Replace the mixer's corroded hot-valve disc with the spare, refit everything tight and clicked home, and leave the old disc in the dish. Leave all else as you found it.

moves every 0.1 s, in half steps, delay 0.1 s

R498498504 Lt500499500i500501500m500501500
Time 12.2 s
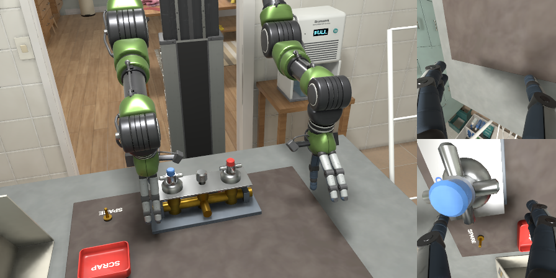C530 R461649437500600500515500401126t500425646i512574647m488574647e448562499 L566644434507588453487548587126t500575645i512426647m488426647e551582531

R492504498494502498500 L496496504500504498500t500491500i500509500m500509500
R484512486484506496500 L490492508502512494500t500488500i500512500m500512500
R473518481472512495500 L484488514504522490500t500489500i500511500m500511500
R465516477462518493500 L481486519506530486500t500489500i500511500m500511500
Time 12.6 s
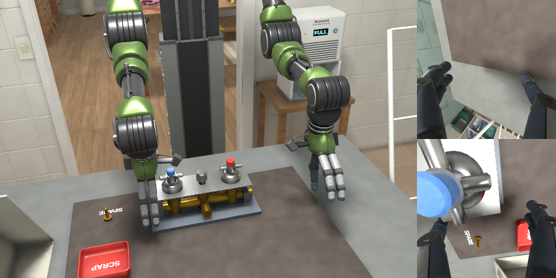C530 R460650434501600495513495401126t500425646i512574647m488574647e447564500 L565644434507588453492547588113t500566646i512436647m488436647e551582531

R458508487456522489500 L475484521508538484500t500489500i500511500m500511500
R454492501452526487500 L471482523507544480500t500489500i500511500m500511500
R450474517454530483500t500508500i500492500m500492500 L467478525509550478500t500489500i500511500m500511500
R451458533457536479500t500512500i500488500m500488500 L463476529511556476500t500489500i500511500m500511500
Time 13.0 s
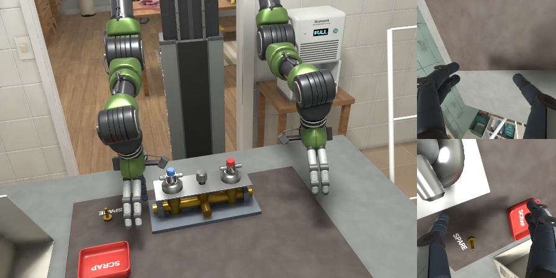C530 R453651431505595469498469405126t500425646i512574647m488574647e440583515 L561642437505589455518543588088t500553646i512448647m488448647e547584533

R457446545465540477500t500511500i500489500m500489500 L461472531513562476500t500489500i500511500m500511500
R465438553473544473500t500510499i500490499m500490499 L457472533515566474500t500489500i500511500m500511500
R478434557483550468500t500511500i500489500m500489500 L455470535517570473500t500489500i500512500m500512500
R492434556493556464500t500511500i500489500m500489500 L453468535517574475500t500488500i500512500m500512500
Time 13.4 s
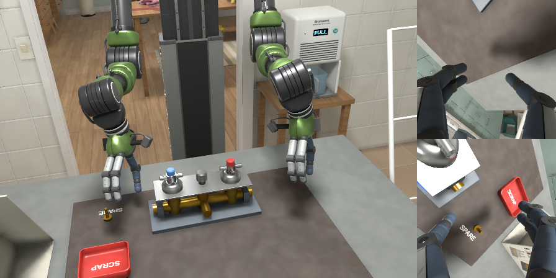C530 R446642438507585449470453417102t500440646i512559647m488559647e434597536 L553637443503592461556531577062t500540646i512461647m488461647e542588537

R510436554503562462500t500512500i500488500m500488500 L451468537519576477500t500495499i500504499m500504499
R527440549513568460500t500511500i500489500m500489500 L451468537519578479500t500482495i500514497m500514497
R545446545521574459500t500511500i500489500m500489500 L451466539519578481500t500496499i500503499m500503499
R559450540527578461500t500512500i500488500m500488500 L451466539520578483500t500483495i500513497m500513497
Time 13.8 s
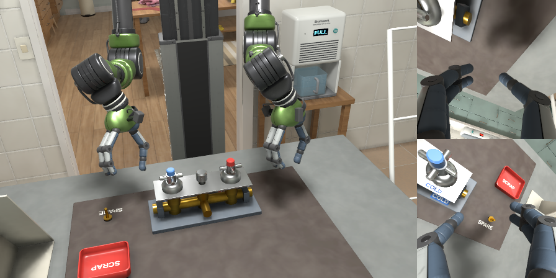C530 R447631447506585448431466436075t500453646i512545647m488545647e432602548 L544631449500596472588514545036t500526644i512473645m488473645e537591542

R571456538533582463500t500512500i500488500m500488500 L451466539520576485500t500505502i500498501m500498501
R579460534535586467500t500512500i500488500m500488500 L453468537520576487500
R583466532537586473500t500505499i500496499m500496499 L455468537520572491500
R587470528537586477500t500518495i500486497m500486497 L457470535518568493500i500497501m500497501
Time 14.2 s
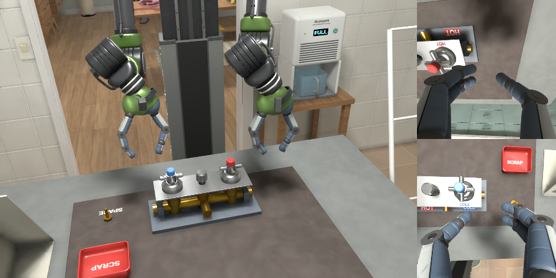C530 R460623454502593463403492476048t500467646i512532647m488532647e434603550 L536626456498599484600502501035t500526645i512474646m488474646e534594546

R587476524538584483500t500503499i500497499m500497499 L459470531516564498500
R585478520536580489500t500516495i500487497m500487497 L463474531516560500500
R581482518534574495500t500495502i500502501m500502501 L467476527514554500500
R572484514530566499500 L471480525512546502500
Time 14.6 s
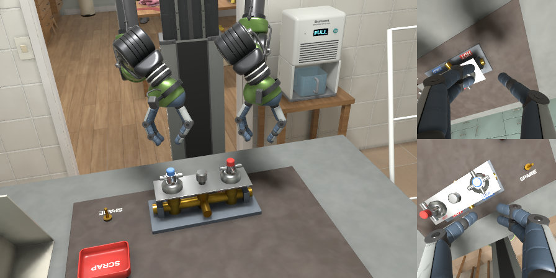C530 R474619458497599486403501526026t500479642i512523645m488523645e439601547 L528621462496600496593502463039t500529645i512472646m488472646e532595550

R562488512524556501500i500506502m500506502 L477482521510538502500
R550492511518546501500 L480486517508530502500
R534494509512532502500 L486490512506520502500
R518496505
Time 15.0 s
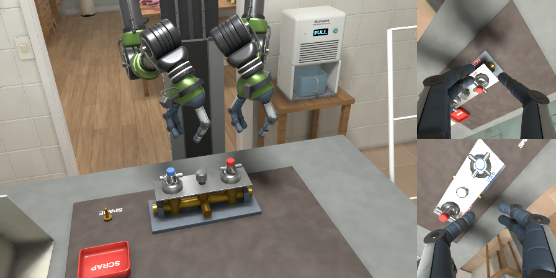C530 R484618460495600501416495554038t500472645i512527646m488527646e445599542 L524618465495600502583505444039t500529645i512472646m488472646e531596551

L498496504
hold
R500498502500500500500
hold
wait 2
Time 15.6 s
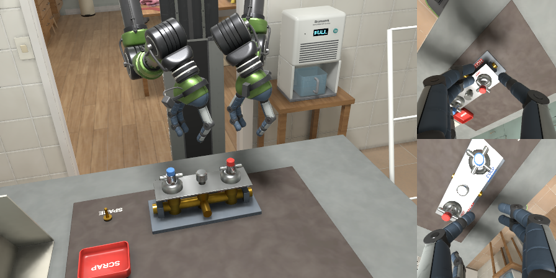C530 R487617460494600504420493560039t500472645i512528646m488528646e447598541 L524618465495600504580507441039t500529645i512472646m488472646e531596551

R498498504 L500498504
hold
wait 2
B500499500
B504492503
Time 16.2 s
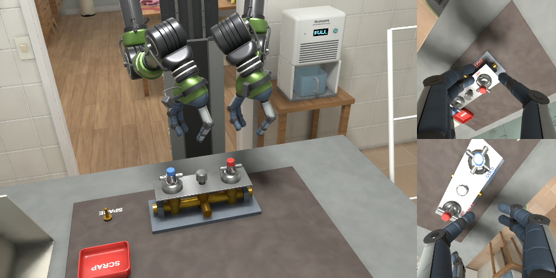C530 R486617460494600504420493560039t500472645i512528646m488528646e447598541 L524618465495600504580507441039t500529645i512472646m488472646e531596551

B512479508
B519466513
B523458516
B524456517
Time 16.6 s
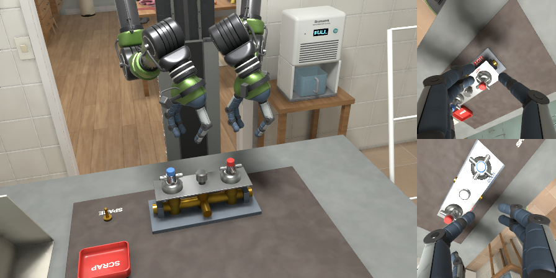C530 R484617456494600503419493558039t500472645i512528646m488528646e441598535 L521617462494600503582507443039t500529645i512472646m488472646e525595546

L494498500 B522460515
B516471511
B508486506
hold
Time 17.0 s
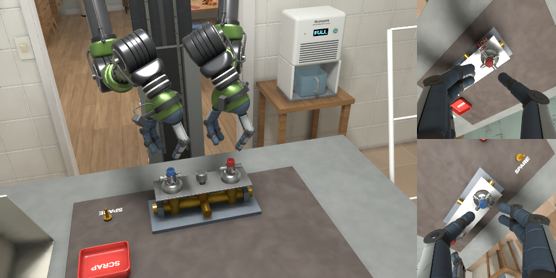C530 R472618442495600504416493554039t500472645i512528646m488528646e429598521 L509618450495600504584507446039t500529645i512472646m488472646e512596536

hold
hold
hold
hold
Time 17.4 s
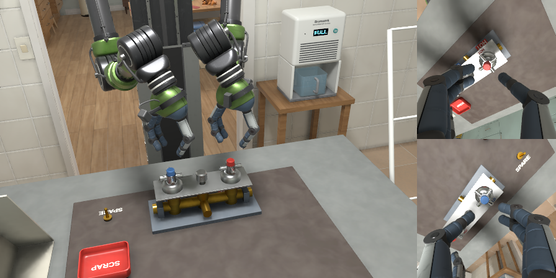C530 R475617444494600503416493554039t500472645i512528646m488528646e429598521 L512617452494600503584507447039t500529645i512472646m488472646e512596536

hold
hold
hold
R506496508
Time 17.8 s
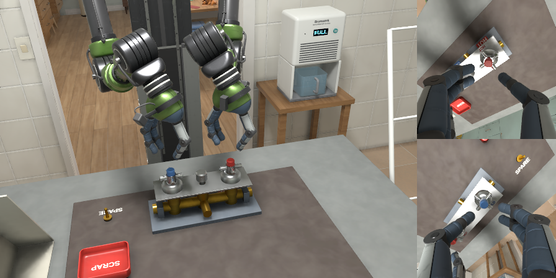C530 R473618442494600504416493554039t500472645i512528646m488528646e428598520 L510618450494600504584507447039t500529645i512472646m488472646e512596536

hold
hold
hold
R498526498 L496526500
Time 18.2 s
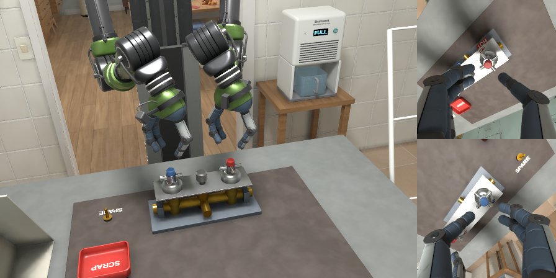C530 R474617443494600503416493554039t500472645i512528646m488528646e428598520 L511617451494600504584507447039t500529645i512472646m488472646e512596536

R498552500 L496550502
R500566502 L498564504
R500560502500498500500 L498558504
R500548500 L498546504
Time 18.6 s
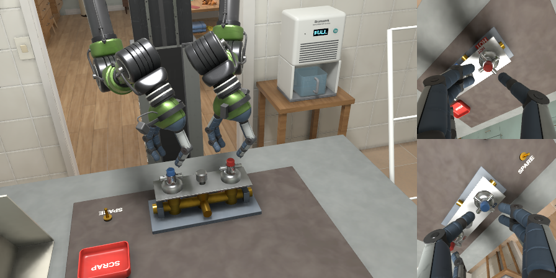C530 R473624442494600504416493554039t500472645i512528646m488528646e427599523 L510625450494600504584507447039t500529645i512472646m488472646e512597538

R500536500 L500536502
R500520502 L500520502
hold
hold
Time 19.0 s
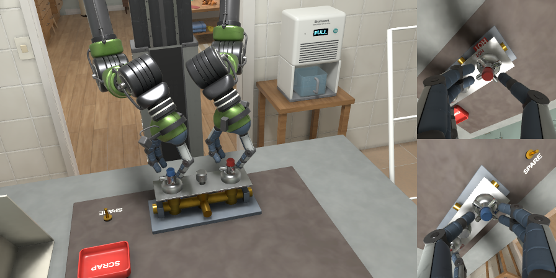C530 R474632442494600504416493553039t500472645i512528646m488528646e427600524 L510632450494600504584507447039t500529645i512472646m488472646e512598540

Rt500503500i500496500m500496500 L500498502t500496500i500504500m500504500
Rt500504500 Li500505500m500505500
Rt500504500i500495500m500495500 Lt500496500
R500500502t500504500i500496500m500496500 Lt500496500i500505500m500505500
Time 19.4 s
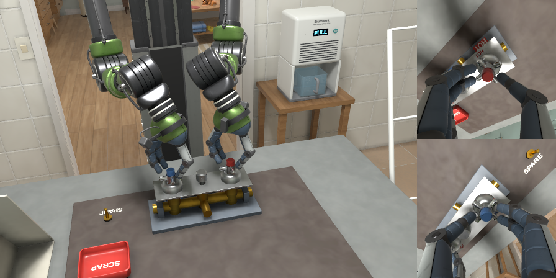C530 R474632442494600504416493553033t500474645i512525646m488525646e426600524 L510632450494600504584507447033t500525645i512476646m488476646e512598540

Rt500504500i500496500m500496500 Lt500496500i500505500m500505500
Rt500504500i500496500m500496500 Lt500496500i500505500m500505500
Rt500504500i500496500m500496500 Lt500496500i500505500m500505500
Rt500504500i500496500m500496500 Lt500496500i500505500m500505500
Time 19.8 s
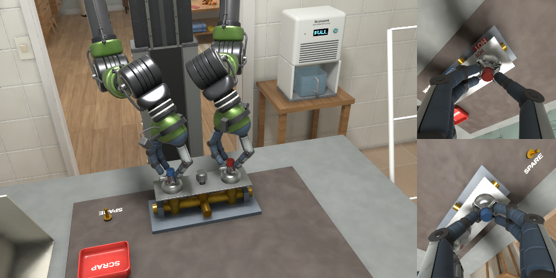C530 R474632442494600504416493553025t500478645i512521646m488521646e426600524 L510632450494600504584507447024t500522645i512480646m488480646e512598540

Rt500504500i500496500m500496500 Lt500496500i500505500m500505500
Rt500504500i500496500m500496500 Lt500501500i500505500m500505500
Rt500499500i500496500m500496500 Lt500501500i500505500m500505500
Ri500496500m500496500 Lt500498500i500501500m500501500
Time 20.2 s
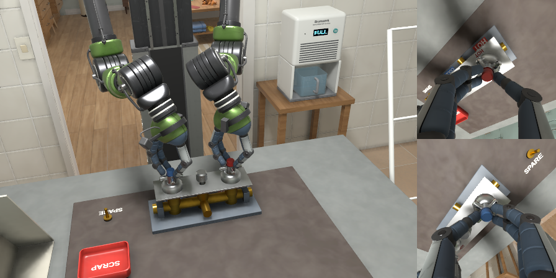C530 R474632442494600504416493553016t500482645i512516646m488516646e426600524 L510632450494600504584507447016t500519645i512487647m488487647e512598540

Ri500496500m500496500 Lt500492497i500503498m500503498
Rt500501500i500501500m500501500 Lt500488496i500506497m500506497
Rt500507498i500497498m500497498 Lt500488496
Rt500512496i500493497m500493497 Lt500488496i500507497m500505498
Rt500515494i500490496m500489496 Lt500488496i500509497m500505498
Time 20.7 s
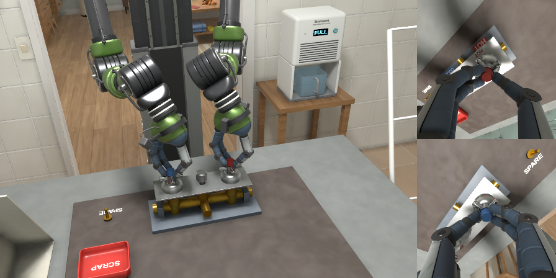C530 R474632442494600504416493553013t500483645i512513646m488513646e426600524 L510632450494600504584507447010t500516645i512488646m488491645e512598540

Rt500513495 Lt500487495i500510496m500506498
hold
Rm500490496
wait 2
Rt500520491i500486494m500484493 L498498506t500480490i500516492m500512494
Rt500527485i500480490m500478489 Lt500472485i500522489m500518491
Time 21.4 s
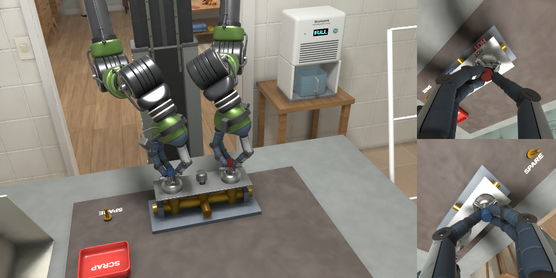C530 R474632442494600504416493553010t500485644i512511645m488512646e426600524 L510632450494600504584507447010t500516645i512488646m488491645e512598540

Rt500528485i500479490m500477489 Lt500472484i500523488m500518490
Rt500527485 L498496506t500472484m500517491
R498492504m500477488 L498492506m500516492
R498488504 L498488506i500524488
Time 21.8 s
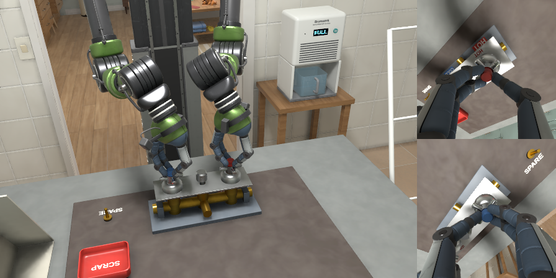C530 R474632442494600504416493553008t500486644i512510645m488512646e426600524 L510632450494600504584507447007t500515644i512488645m488493644e512598540

R500486504 L498484506
R500482504 L498482506
R498482506 L498486506
R498490504i500482491m500475488 L500490504t500474486
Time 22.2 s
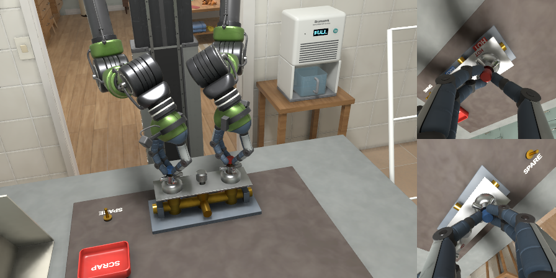C530 R474631442494600504416493553006t500487643i512508645m488512646e427600524 L510631450494600504584507447006t500514643i512488646m488494644e512598540

Lt500475487i500526486
hold
Rt500523488i500484492m500477488
Rt500517492i500488494m500481491
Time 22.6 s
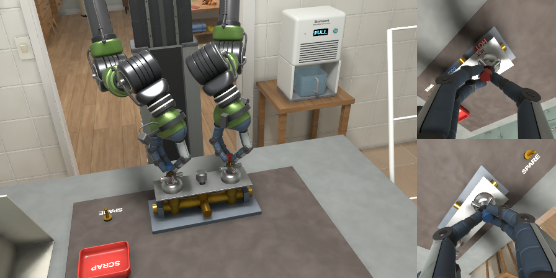C530 R473629442494600504416493553006t500487643i512508645m488512646e427600524 L510629450494600504584507447006t500514643i512487646m488494644e512597540

Rt500517493i500489495
hold
hold
R500492502t500515494i500491496m500485493 L500492502t500479491i500521490m500511495
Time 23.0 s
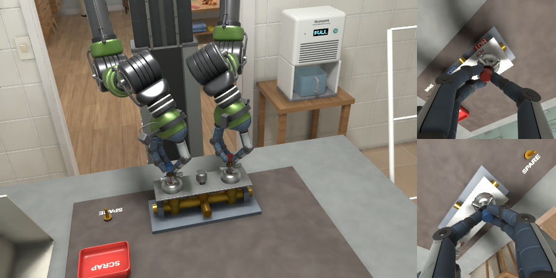C530 R474629442494600504416493553007t500486644i512509645m488512646e427600524 L510629450494600504584507447006t500514643i512487646m488494644e512598540

R500486502t500512495i500493497m500487494 L500486502t500482493i500519491m500509496
R494474502500504500500t500511496i500494498m500488495 L504476506t500484494i500517492m500507497
R484470503500506500500t500509497i500495498 L511474514t500485494i500516493m500506497
R462486504500514500500i500496498m500488495 L525490529t500486495m500505498
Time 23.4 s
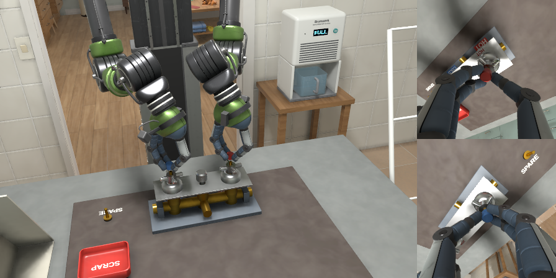C530 R473628442494600504416493554008t500486644i512509645m488513646e427600523 L510627451494600504584507447007t500514644i512487646m488494644e512597539

R440512508500520500500t500508497m500489495 L540516546t500487495m500505498
R422546509500526500500 L556548560t500488495m500505498
R414572508500528500500i500496499m500490496 L563572571t500488495m500504498
R418594509500528500500t500508497i500497499 L565588571i500515493
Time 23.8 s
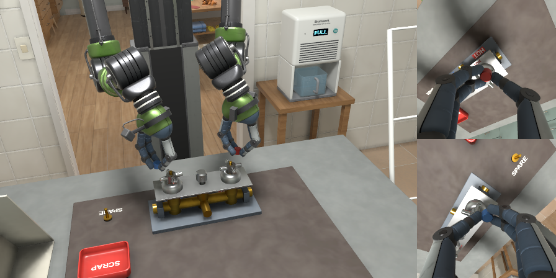C530 R464629443495600505422493562009t500485644i512510645m488513646e423601527 L516629457494600504584507447008t500515644i512487646m488493644e515600546

R426606509500526500500 L563598567
R434610507500524502500 L558606560
R440610506500522502500t500510497i500495498m500489496 L552608554t500489496
R454600504498516502500t500511496i500493497m500487495 L536600542
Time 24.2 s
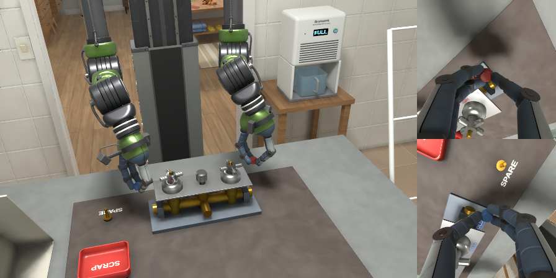C530 R451646444496600506433493574009t500485644i512510645m488513646e417604536 L528646469494600504584507447008t500515644i512487646m488492644e519605561

R470582505498510500500m500487494 L523586527
R486556503t500512495m500486494 L509558514m500504499
R494532504 L504534506
hold
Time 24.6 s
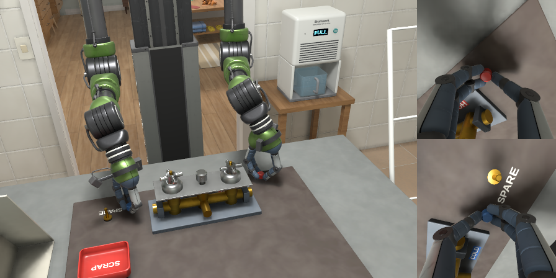C530 R444662444496600506439493579009t500485645i512509645m488513646e416605539 L533662474494600504584507447008t500515645i512487646m488493644e520606568

R500504502
hold
hold
Rt500509497i500495498m500489496 Lt500492497i500511495m500503498
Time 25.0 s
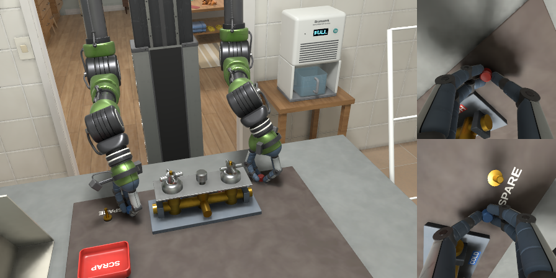C530 R444663444496600506439493579008t500486644i512509645m488513646e415605539 L533663474494600504584507447008t500515644i512487646m488492645e520606568

Rt500503499i500498500m500496499 Lt500497499i500504499m500501500
Rt500499500i500501500m500501500 Lt500501500i500499500m500499500
Rt500497500i500502500m500502500 Lt500502500i500498500m500498500
Rt500496500i500503499m500502499 Lt500504500i500497500m500497500
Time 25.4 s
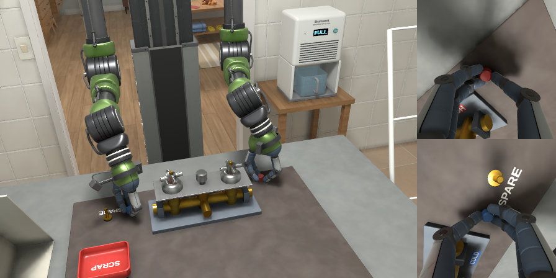C530 R444663444496600506439493579010t500485644i512511646m488514647e415605539 L533663474494600504584507447010t500515644i512486647m488491645e520606568

Rt500495500i500504499m500503499 Lt500505500i500497499m500496500
Rt500490501i500510500m500507499 Lt500510501i500493500m500488501
Rt500488502i500510501m500507500 Lt500511501i500494500
Rt500488503i500507502m500505501 Lt500511502
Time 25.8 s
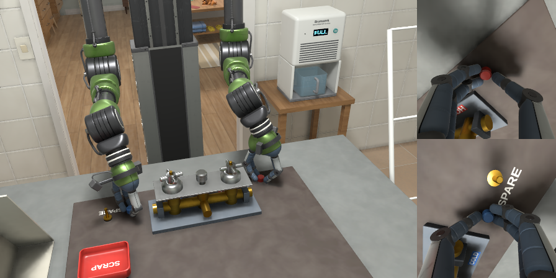C530 R444664445496600506439493579017t500483643i512515645m488518646e415605539 L533663474494600504584507447017t500518644i512482646m488486645e520606568

Rt500489503i500503501m500502501 Lt500510502m500496501
R502498500t500484502i500506500m500505500 Lt500513501i500495500m500494500
R502490500t500474501i500513500m500513500 L502490500t500518501i500492500m500491500
R502474498t500474500m500512500 L500474500t500518501m500492500
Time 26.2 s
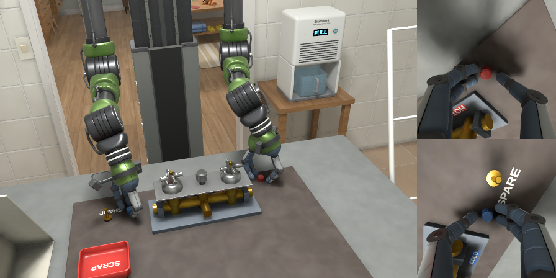C530 R444663445496600506439493579031t500475645i512523646m488524647e415605539 L533663474494600503584507447032t500526645i512477646m488477646e519606568

R500442494500496500500t500480499 L492450494500504500500t500508500i500495500
R496412490498490498500t500502500i500504500 L480428489500508500500t500495500
R493390482496480496500t500511500 L461414476500514500500t500491500
R489380474496474496500 L441408466500520500500t500492500
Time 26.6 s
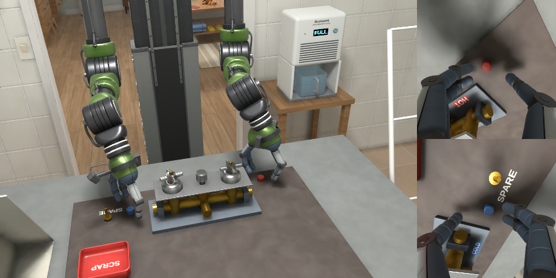C530 R444655443496600505437494578067t500450645i512535646m488535647e416605538 L532656473494600504583507445054t500540645i512470647m488470646e519606567

R487380467494470496500t500507500 L430406455500526500500
R489388466494472496500t500503500 L424406449502528500500
R491410472496476496500 L422406447502528500500
R495434480498482496500 L420410447500528500500
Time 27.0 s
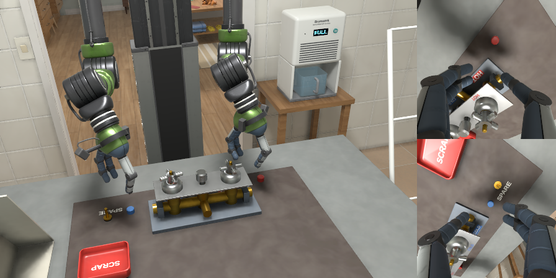C530 R442634438498600501425498567056t500462645i512535646m488535647e416603531 L521640466495600504575506434046t500533646i512469647m488470646e517604559

R496462492 L420426447500528502500
L418450447500530502500
L414486444500532502500
L414514446500532500500
